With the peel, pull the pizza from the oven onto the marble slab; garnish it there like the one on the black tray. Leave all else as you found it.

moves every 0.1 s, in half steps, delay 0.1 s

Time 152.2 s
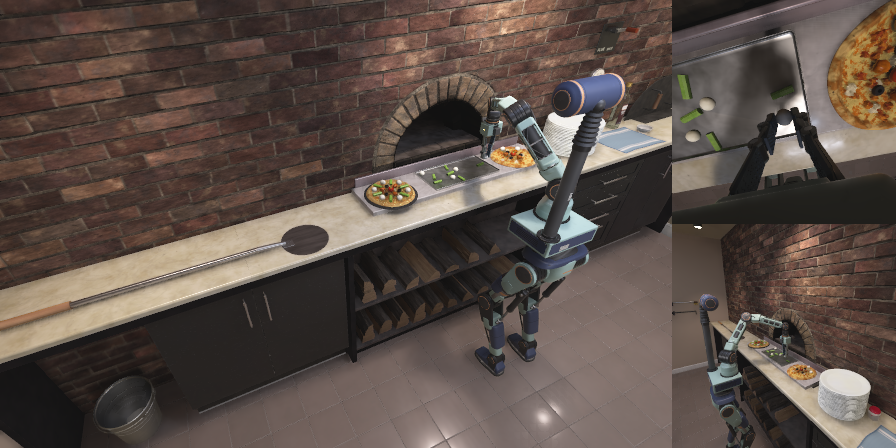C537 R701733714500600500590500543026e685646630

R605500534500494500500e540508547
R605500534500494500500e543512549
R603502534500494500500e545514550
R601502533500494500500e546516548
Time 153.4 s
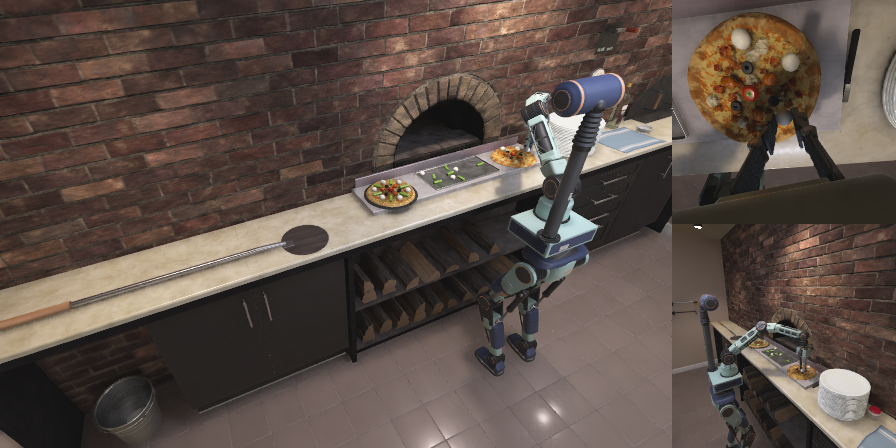C537 R766739734499600499584501555026e719662661

R504530501
R502512500502500498507
hold
hold
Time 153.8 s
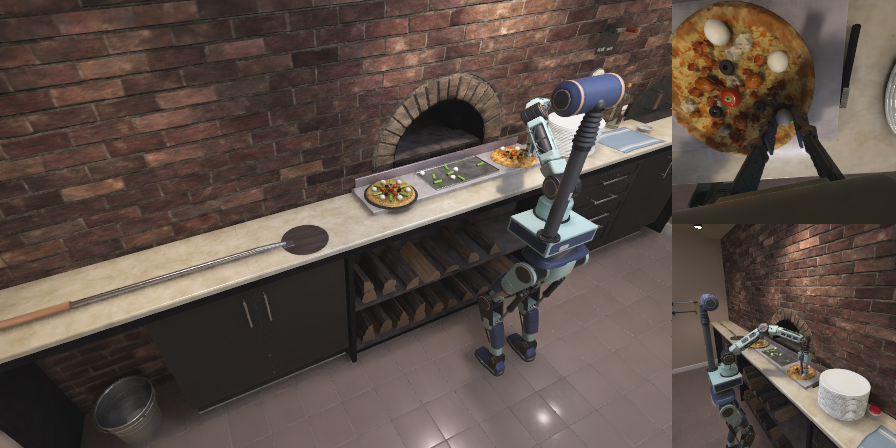C537 R767745735500600500584500555029e719663662

hold
hold
hold
R496480499
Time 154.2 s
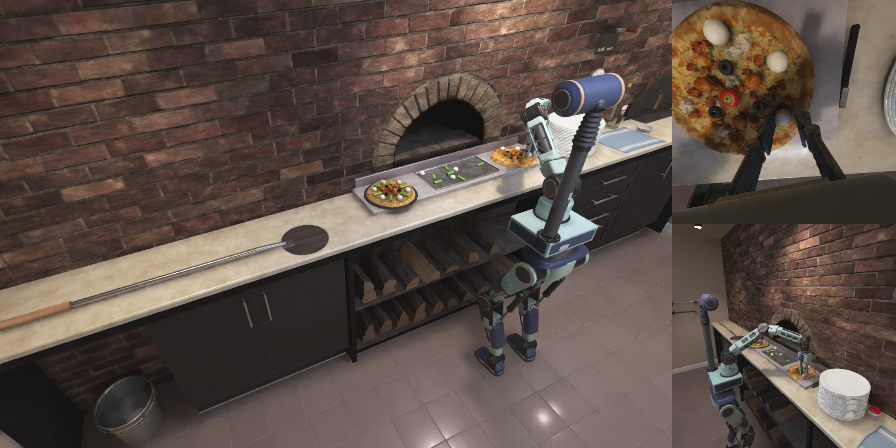C537 R767745735500600500584500555033e719663662

R489460496500500500508
R465446487500498500500
R438448476500494500500
R418466466500494500500e444460454
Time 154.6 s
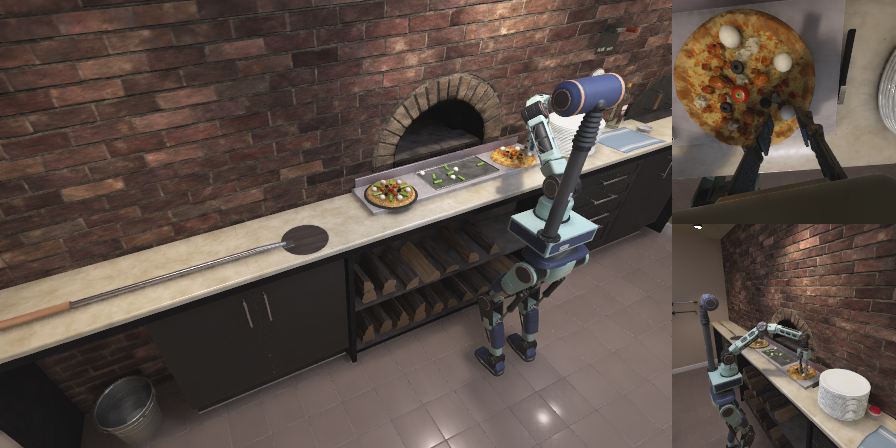C537 R762736733500600500583500556041e714657656

R404484460498494500500e437464450
R400496459498492500500e440466447
R402498459500492500500e446468444
R399500457500492500500
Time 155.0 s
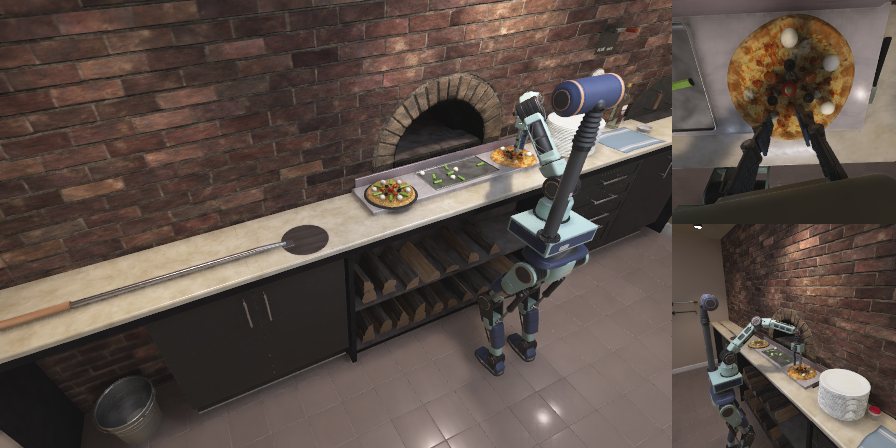C537 R741733724500600501580500560042e701649644

R400500459498492500500
R400500459498490500500
R400500459498490500500e463482446
R400498459498492500500e463486450
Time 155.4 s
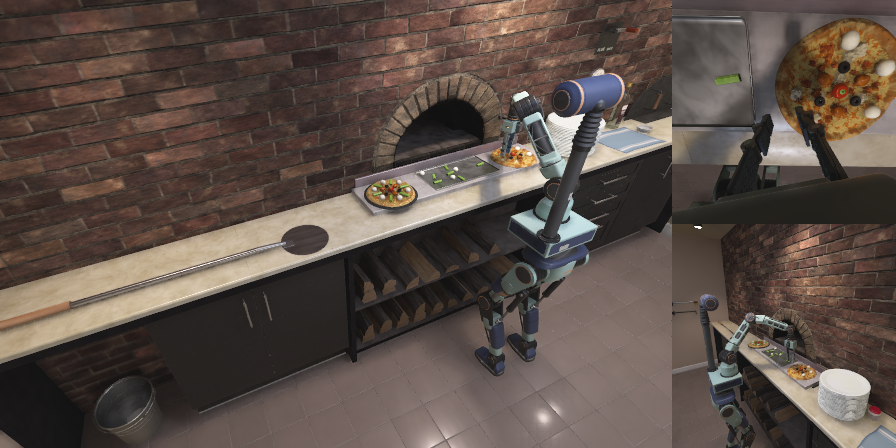C537 R719733715500600501575500566042e692643631

R400500459498492500500e470486451
R402500459500490500500e474488452
R402500459500490500500e476492454
R398500458498492500500e477494458
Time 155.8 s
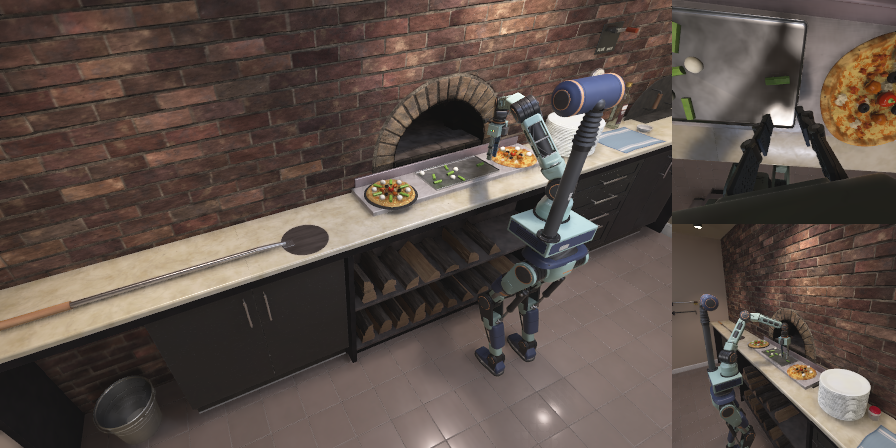C537 R697733706500600501571499571042e686640620

R400500459498492500500e478498462
R400500459500492502500e478500464
R400500459500492502500e479502466
R400500459500492500500e476504470
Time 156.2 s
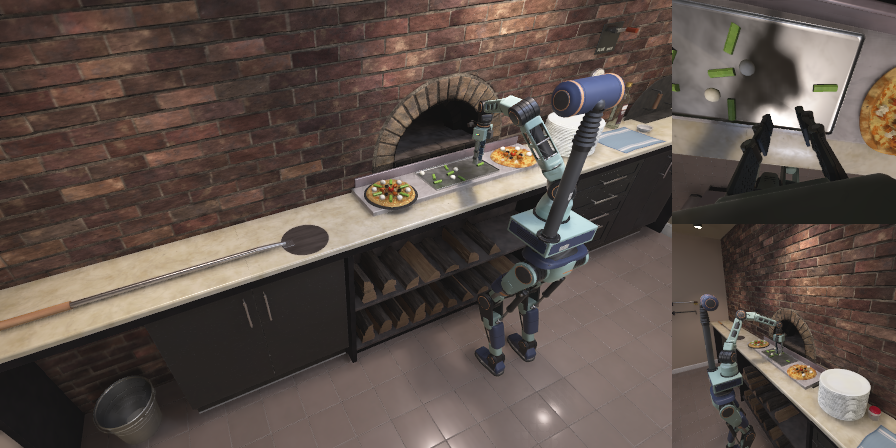C537 R675733698500600501567500575042e681640612

R400502459498492500500e474508475
R402508459498492502500e473512477
R409516463500492502500
R436528474
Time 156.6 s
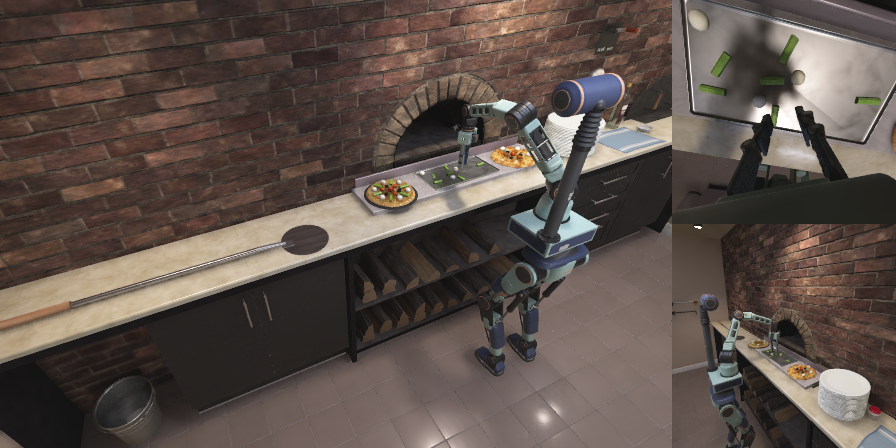C537 R653734689500600500562500579042e675643606

R462534485498496500500
R487524495
R498508498500500502500
hold
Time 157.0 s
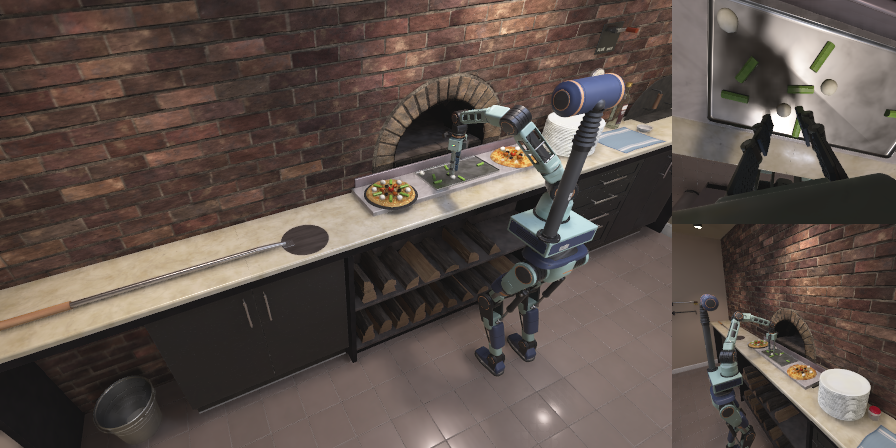C537 R645740686501600500560500580042e672645606

hold
R500518502
R502534502
R502540500
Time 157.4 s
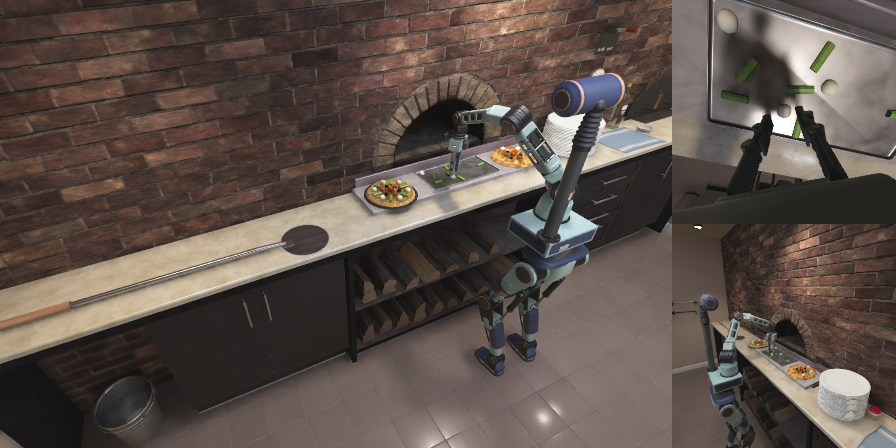C537 R646742686500600500560500580042e672645607

R500534500
R500520500
R500508500
hold
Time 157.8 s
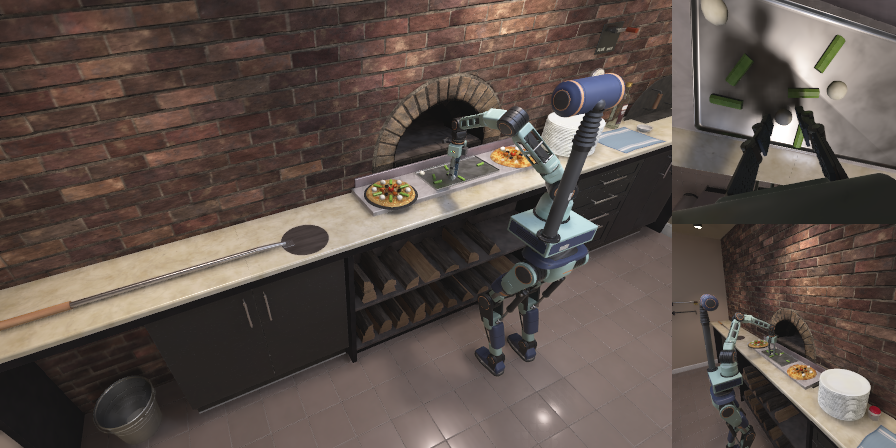C537 R646748686500600500560500580042e671647608

hold
R500500500500500500483
hold
hold
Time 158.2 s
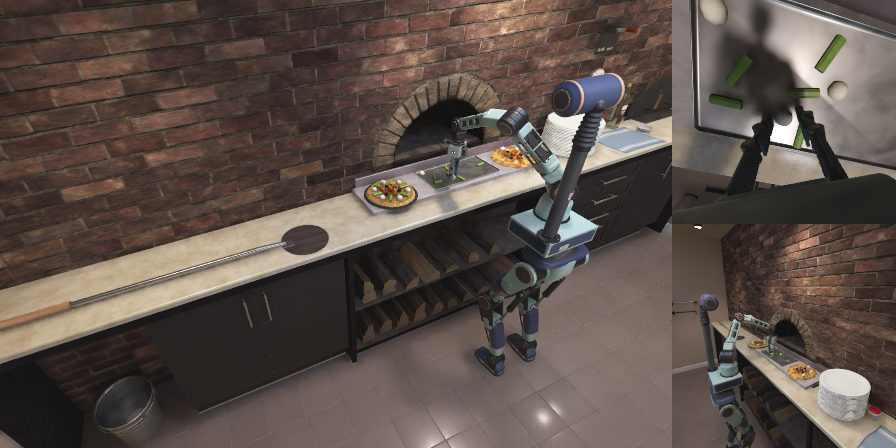C537 R646748686500600500560500580040e671647608

hold
hold
hold
hold
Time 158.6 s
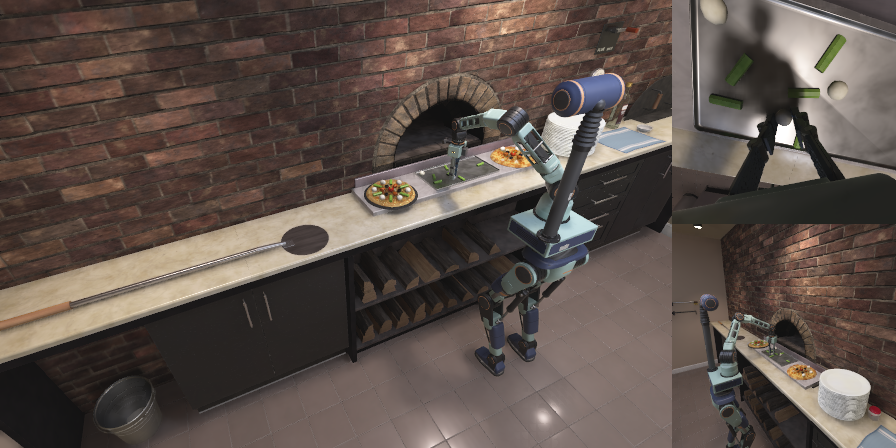C537 R646748686500600500560500580027e671647608

hold
R502480502
R509458502e511490492
R528438509e521480492
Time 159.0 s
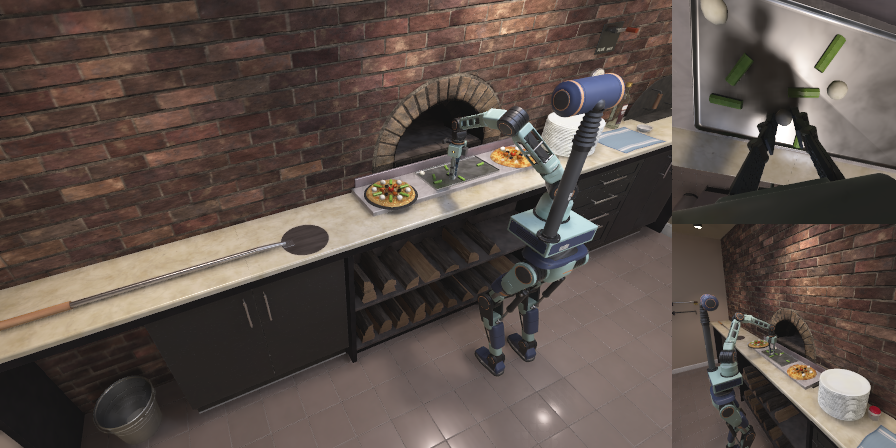C537 R646745686500600500560500580026e672645607

R548434515
R574450524
R593476528
R602492532e533484520
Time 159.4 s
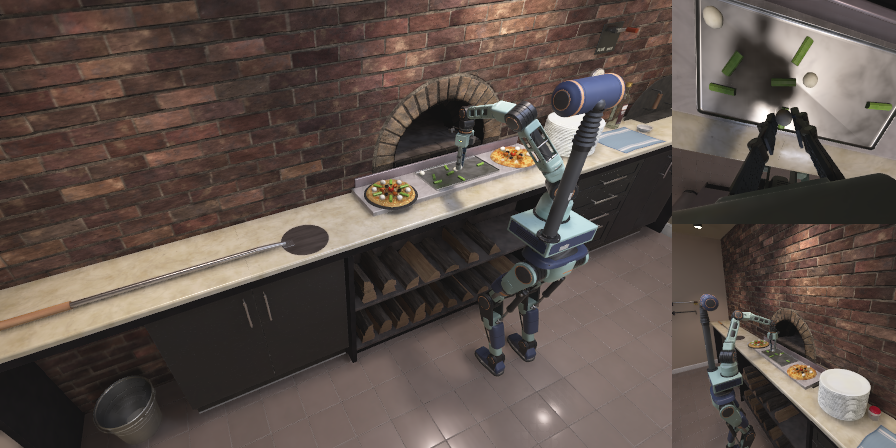C537 R659733690500600500560500580026e680639608

R604498532e527490523
R604500530e528492525
R602500530e528494527
R602500532e527496531
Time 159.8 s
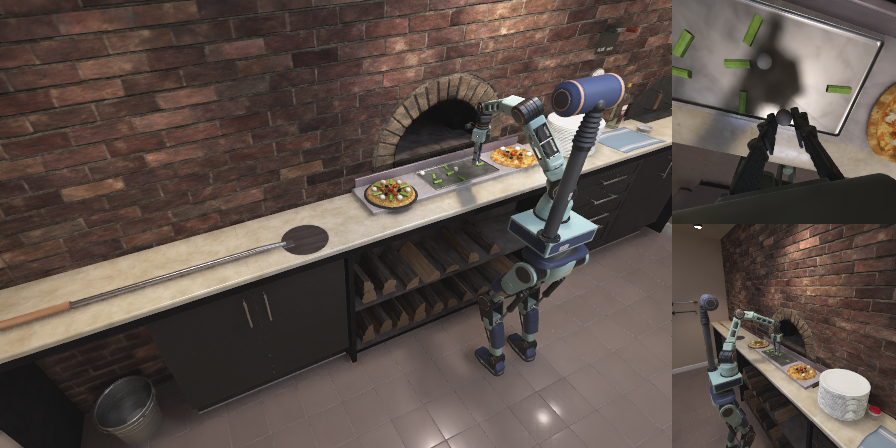C537 R682733696499600500560501580026e687637613

R604500532e525498534
R604500532e526502536
R602500530e524504540
R602500530e525506542
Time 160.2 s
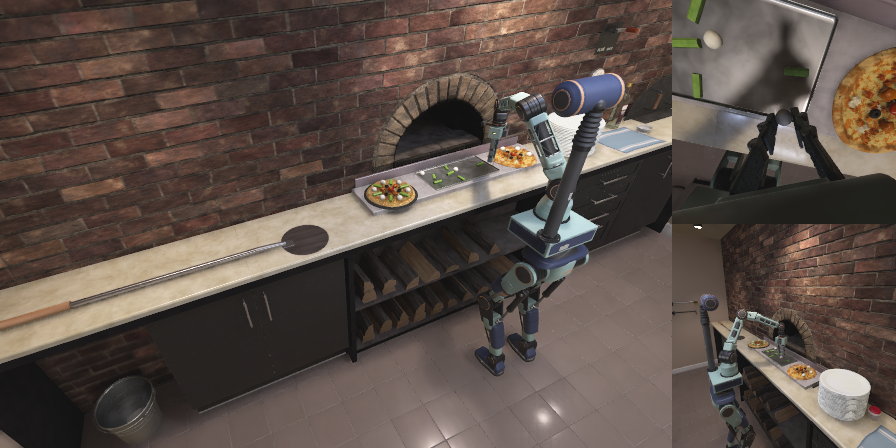C537 R705733703499600500560500580026e693637621

R602500530e527510543
R602500530e530514547
R604500532e533516551
R602502532e535518552
